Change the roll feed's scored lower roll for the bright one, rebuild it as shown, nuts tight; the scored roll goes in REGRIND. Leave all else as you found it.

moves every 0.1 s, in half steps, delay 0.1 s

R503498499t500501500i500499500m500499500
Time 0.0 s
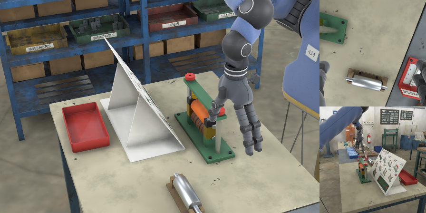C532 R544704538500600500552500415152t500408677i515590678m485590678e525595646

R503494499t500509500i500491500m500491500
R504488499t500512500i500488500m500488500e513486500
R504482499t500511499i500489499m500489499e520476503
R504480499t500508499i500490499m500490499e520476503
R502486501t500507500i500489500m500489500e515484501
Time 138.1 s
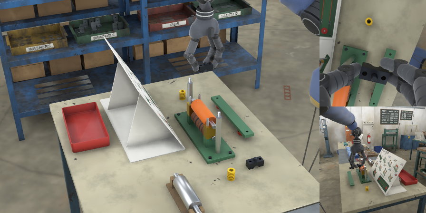C532 R532712653499600500586501551038t500468676i515523676m485536679e549611760

R526576557e499564557
R526578557e501570558
R526580557e503574558
R527580555e506576557
R525580553e508576555
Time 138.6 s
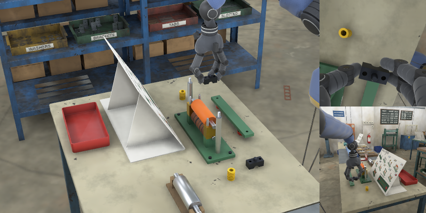C532 R539735669499600500586500551038t500469676i515523676m485536679e549629775

R521574542e507568543
R515562524e500552527
R508544510e496534516
R503526503e498520510
R502510498
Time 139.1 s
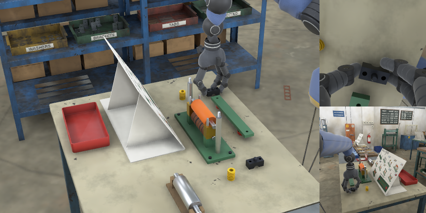C532 R541751676500600501586500551038t500469676i515523676m485536678e549639780

R502502498
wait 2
Rt500507498m500490498
Rt500502500m500496500
Rt500499500i500501500m500501500
Rt500498500i500502500m500502500
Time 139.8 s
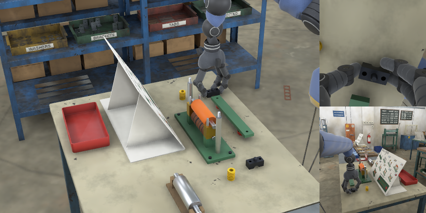C532 R541751676500600501586500551040t500467677i515523676m485536678e548639780

Rt500497500i500504500m500504500
Rt500496499i500505500m500505500
Rt500490500i500515501m500511501
Rt500490500i500514502m500512501
Rt500495500i500512501m500512501
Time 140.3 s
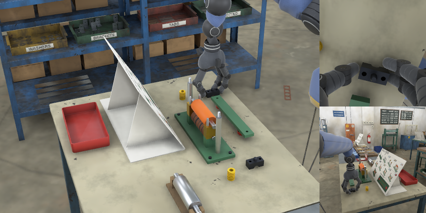C532 R541751676500600501586500551054t500460676i515533677m485540677e548640780

Rt500499500i500506501m500511501
hold
Rm500507501
Ri500502501
Rm500504501
hold
R504500499t500502500i500499500m500499500
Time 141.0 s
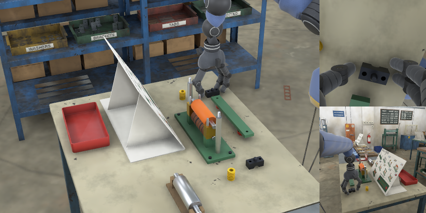C532 R541751676500600501586500551066t500457676i515541678m485549678e548639779

R504488499m500496500
R504470499m500495500
R502442498m500495500
R502424498m500495500e523480515
R502422490m500495500e519470506
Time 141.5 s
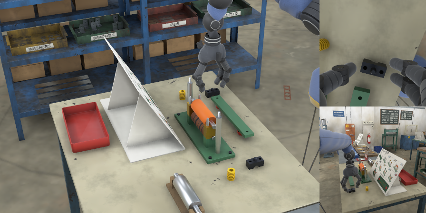C532 R541738675499600500586501551060t500459676i515540678m485543678e552636781

R498428481500502500500t500502500i500498500m500499500e510464492
R493428459500506500500t500507499i500495499m500497499e499446469
R491422439500506500500t500502500i500499500m500498500
R490420428500506498500t500498500i500501500
R488422426500506498500t500496501
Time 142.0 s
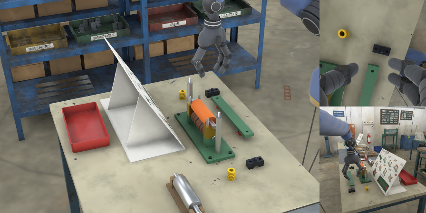C532 R539720663499600500588501547055t500461676i515538678m485540678e551619770

R488426426500506500500e494434435
R488426424500508500500e498434436
R488432424500508500500
R487442421498506500500
R485466411498506500500
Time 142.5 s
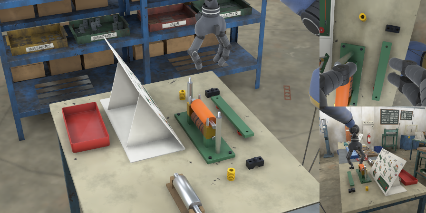C532 R535702642500600501591500541058t500459677i515539678m485539678e549601749

R483492402498506502500e473472412
R482518400500506502500e465484408
R485534404498506500500e461500409
R485550411498508500500
R487560419498508502500
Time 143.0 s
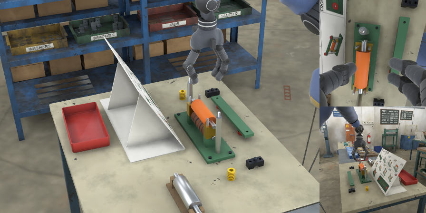C532 R530709613500600501594499535058t500459677i515539678m485539678e540596722

R491572439498506502500
R495578460498504502500e461540456
R498578481e468540476
R503570497e473538492
R503550503
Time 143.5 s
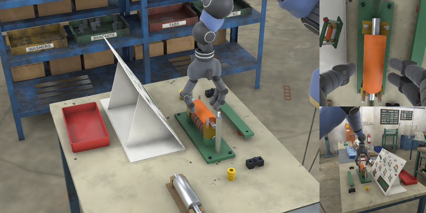C532 R529728605500600501595500533058t500459677i515539678m485539678e531605709

R504530501498502502500
hold
R502502500
hold
hold
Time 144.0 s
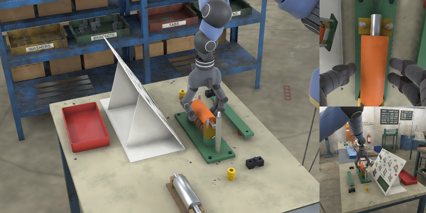C532 R529732606499600500595501532058t500459677i515539678m485539678e529607709

Rt500504500i500496500m500496500
Rt500512500i500489500m500488500
Rt500512500i500489500m500488500
Rt500512500i500489500m500488500
Rt500501500i500501500m500499500
Rt500511496i500493498m500492497
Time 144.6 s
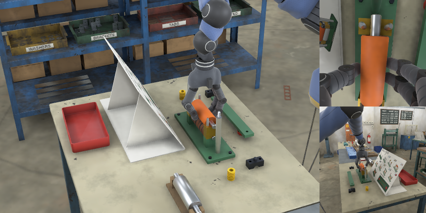C532 R529732606499600500595501532038t500469678i515530678m485530679e529607709

R502498498t500522491i500484495m500483494
Rt500530487i500477492m500476491
R504494499
R504482499t500529488i500476492m500475492
R502466498
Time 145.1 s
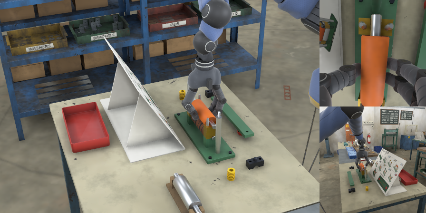C532 R529732606499600500595501532035t500472676i515529677m485529678e529607709

R502450498
R504438499e520474513
R504434501e522470511
R502434498500504500500e521474509
R503430495500516500500e519476506
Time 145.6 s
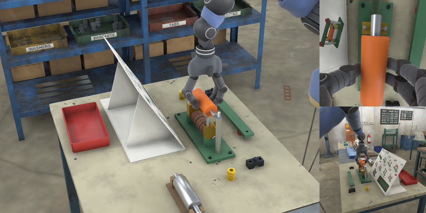C532 R529718606499600500595501531035t500472676i515529677m485529678e535600712

R509428488500526500500e519474498
R519438469502530500500e514476476
R530456449502532500500e506482454
R538474431500534500500e500488438
R542486423500536500500e495492429
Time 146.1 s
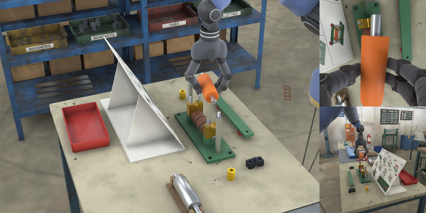C532 R533704597499600500600501506035t500472676i515529677m485529678e538593703

R542492421500536500500e494498425
R545494420498536500500e494500425
R545494420498538500500e494502425
R544496424498536500500e496506425
R537502435500532500500e496510436
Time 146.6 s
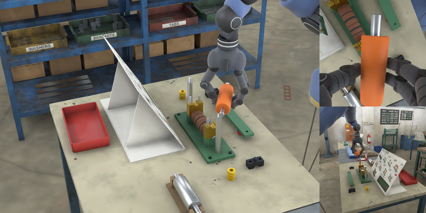C532 R546703574499600501595501467035t500472676i515529677m485529678e538592681

R531510443498528500500e494514443
R528528447498530500500e488526446
R530546447498534500500e481538438
R531560445498536500500e480544434
R530564447498536500500e480546434
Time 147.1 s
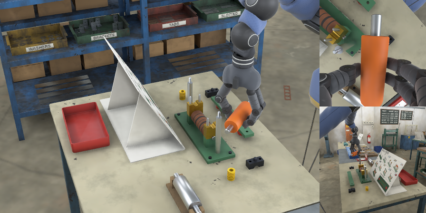C532 R554714558499600501580501440035t500472676i515529677m485529678e535599663

R530564449498536500500e482550434
R530562449498536500500e486550433
R528562449498538500500e486554433
R528564449498538500500e488556436
R527566451498536502500e490558436
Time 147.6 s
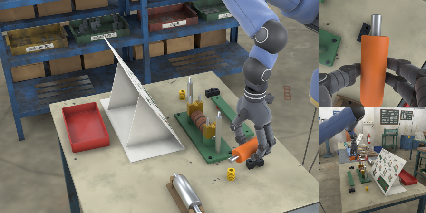C532 R561731546500600501556501417035t500472676i515529677m485529678e532612644

R527566455500536502500e491558441
R520562468498530500500e492554455
R513554480498520500500e490546473
R506536493498510500500e491534486
R504518499e493520494
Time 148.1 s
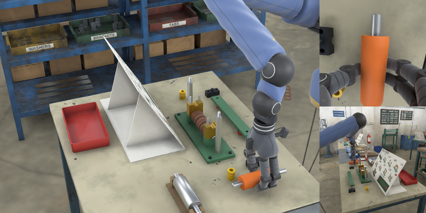C532 R565750537500600501532501405035t500472676i515529677m485529678e531625633

R502504500e496510499
Re498504500
hold
hold
R502500500t500522492i500482494m500481494
Rt500508498i500494499m500493499
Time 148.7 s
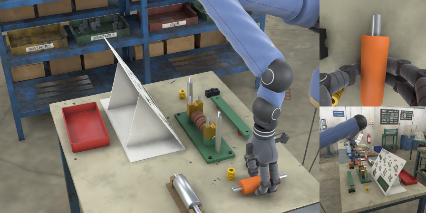C532 R565751537500600500532500405035t500471676i515529677m485529678e530626633

Rt500499500i500501500m500501500
Rt500498500i500502500m500502500
Rt500497500i500503500m500503500
Rt500497500i500504500m500504500
Rt500492500i500507500m500507500
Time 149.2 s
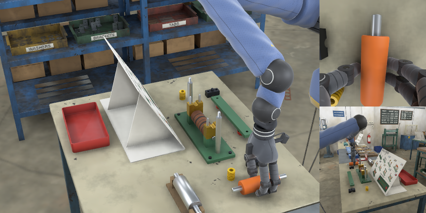C532 R565751537500600500532500405043t500468676i515533678m485533678e530626633

Ri500505500
Rm500503500
hold
hold
hold
R502484498t500495500i500505500m500505500
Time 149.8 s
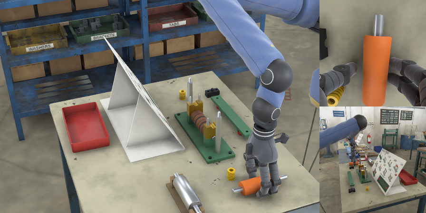C532 R565751537500600500532500405055t500461676i515538678m485538678e530626633

R502468498
R502446498
R504430501500498500500e515458514
R498430510502488500500
R492436519502476500500i500501500
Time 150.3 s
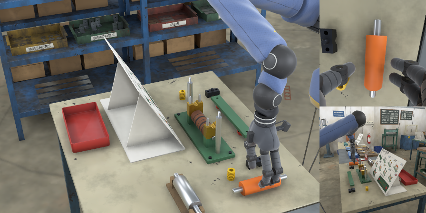C532 R565737537499600500536500407064t500456676i515542678m485543678e533616637

R486444528500468500500
R482446535500464500500
R479446538502464500500
R479448540502464500500e509460549
R479450538500464500500e511460552
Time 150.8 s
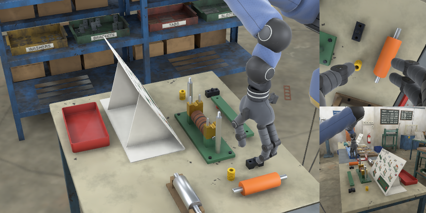C532 R559723547499600500564500423064t500456676i515543678m485543678e534606651

R479450540502464500500e509466551
R476452542502464500500e507470551
R476454544502464500500
R475456546502464500500
R475462548502464500500
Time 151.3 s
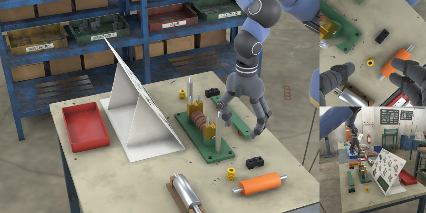C532 R551709560499600500588501453064t500456676i515543678m485543678e537596666

R470468551502466500500
R469474555502466500500e505482559
R469480555500464500500e507484559
R471486557500464500500
R469492557502464500500
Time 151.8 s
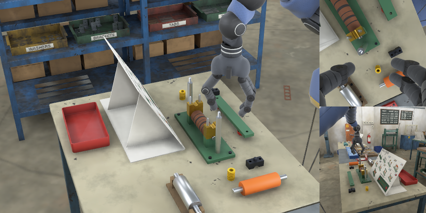C532 R543704574500600500598500483064t500456676i515543678m485543678e538592683

R469498557502464500500
R472508551502466502500
R476520544502472502500e496506536
R486538524502482500500e488516516
R499556506500492500500e478528497
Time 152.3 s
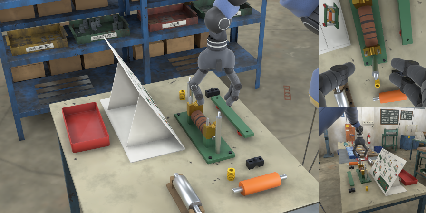C532 R535710587500600500599500511064t500456676i515543678m485543678e537594694

R502578498e470540487
R502588498
R502584498
R502568500
R504544501
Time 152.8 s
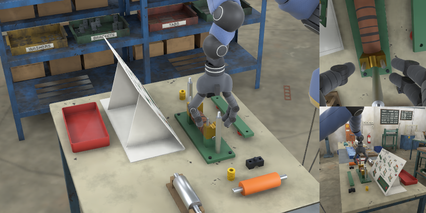C532 R535731587500600500599500512064t500456676i515543678m485543678e529605690

R504524499
R504510499
Re501500496
hold
hold
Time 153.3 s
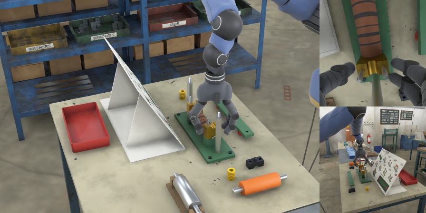C532 R535735587499600500599501512064t500456676i515543678m485543678e528607689

Rt500508500i500492500m500491500
Rt500512500i500488500m500488500
Rt500512500i500488500m500488500
Rt500512500i500488500m500487500
Rt500502499i500499499m500499499
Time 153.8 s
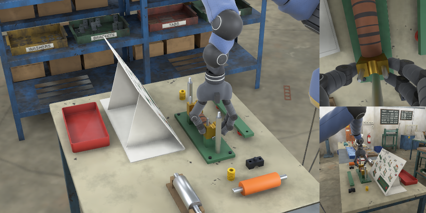C532 R535734587499600500599501511044t500465677i515534679m485529678e528607689

Rt500506498i500495499m500498499
Rt500511496i500491497m500497498
Rt500513496i500489497m500494498
R504490499t500514496i500488497m500493498
R504478499t500513497m500496499
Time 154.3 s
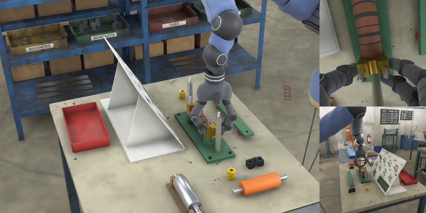C532 R535734587500600500599500512040t500466676i515534678m485523676e528607689

R504462499
R504446499i500487497e517474508
R504438499e521468509
R504436499
R504438499
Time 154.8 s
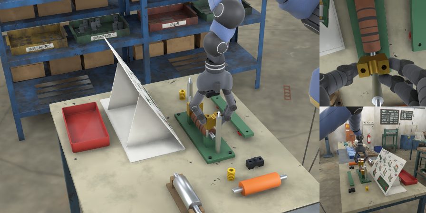C532 R535721587499600500599501511039t500467677i515534678m485522676e532600692

R504438499
R504440499502500500500
R504438499e523472505
R511440496e523472505
R524446495e520476502
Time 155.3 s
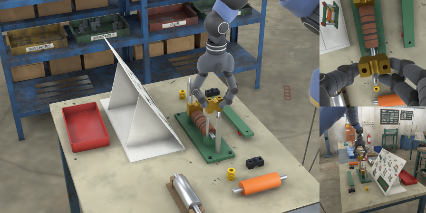C532 R537705586499600500599501511038t500468676i515535679m485522676e538593695

R545460492e513482495
R567478486e511486488
R577504485e501498478
R575534484e488512471
R569558485e479524465
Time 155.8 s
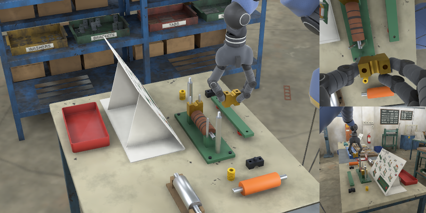C532 R553705583499600500599501511038t500468676i515536679m485522676e540590690

R564572488e476530460
R558582490e471538457
R545588492e467546456
R534592493e465552455
R528592496e466556458
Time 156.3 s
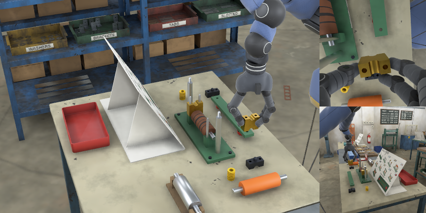C532 R567732581499600501599501511038t500468676i515536679m485522676e533600676

R519584496e470552462
R513566499e476544472
R506544499e481534483
R504524499e489522493
R502510498e494512499
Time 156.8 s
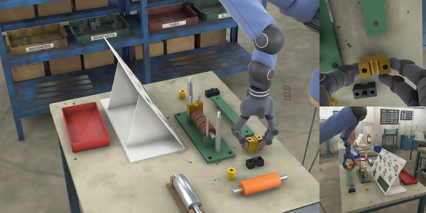C532 R568747581499600501599501511038t500468676i515536679m485522676e527610668

Re495506503
hold
hold
hold
R502502500t500505499i500492499
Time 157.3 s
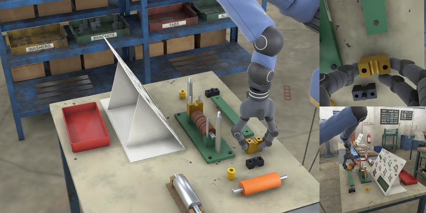C532 R568747580499600501599500512038t500468676i515536678m485522676e527610668

Rt500499500i500499500
Rt500499500i500502500m500502500
Rt500498500i500503500m500503500
R504498499t500497500i500504500m500505500
Rt500492500i500507500m500513501
Rt500491500i500505500m500515502
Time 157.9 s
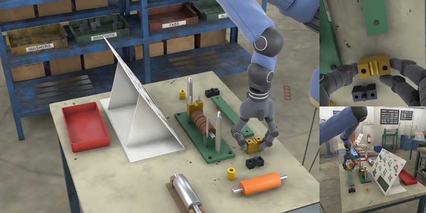C532 R569747581499600500599501512046t500464677i515539679m485525676e527610668

Rt500494500i500501500m500513502
Rm500508501
hold
hold
hold
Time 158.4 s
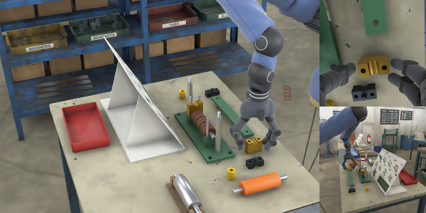C532 R569747581499600500599501512062t500457677i515542679m485541678e527610668

R502484500t500498500i500501499m500502500
R502466500
R502440500500498500500e516468528
R500420502500496500500i500501500e527454537
R490406510500492500500e529450554
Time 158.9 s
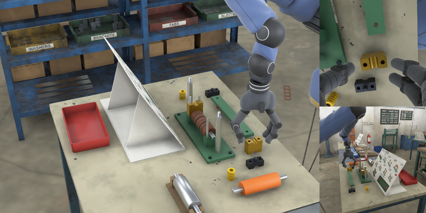C532 R568736581499600500599501513064t500456677i515543678m485542678e531603674

R479402522502488500500e526454565
R473404529502486500500e527458572
R468412532500486500500e527464572
R460430540502486500500e521476572
R453448547502488500500e513488571
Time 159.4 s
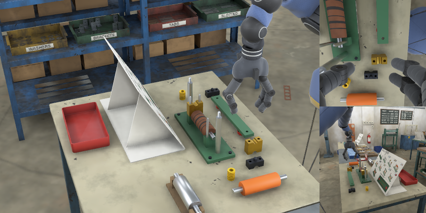C532 R558710591499600500596501527065t500456677i515543678m485542678e538592693

R442466557502488500500e508498576
R432476567502486500500e506506581
R428484572502484500500e506512581
R426486572502484502500e507514577
R427486570502486502500e507516571
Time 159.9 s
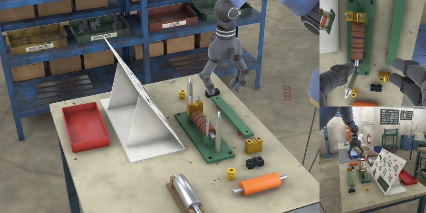C532 R540705607500600500592500539065t500456677i515543678m485542678e541593716

R427488570502486502500e507516567
R432490565502486502500e507514559
R442492557502488502500e506514546
R461496538502492502500e504512530
R479508522503494503500
